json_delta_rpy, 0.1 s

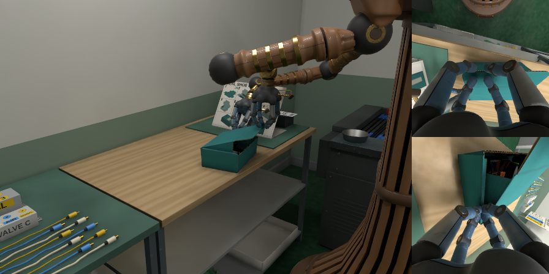R 646 -133 102, 11 66 -74, 67 50 54, 0, tips 0 -6 179, 10 3 179, 0 11 180, -10 2 180. L 482 -56 181, 3 0 -100, -71 70 -2, 30, tips 0 25 179, 24 0 179, 0 -24 179, -25 0 179. Base. Camera 34 1404 642, 43 -84 -33, -89 -46 -1

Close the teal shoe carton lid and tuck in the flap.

{"right": {"position": {"x": 0.3, "y": 0.0, "z": -0.2}}, "left": {"position": {"x": -3.5, "y": 0.0, "z": -17.8}, "rotation": {"roll": -0.4, "pitch": -4.2, "yaw": 0.0}, "grip": 0.16}}
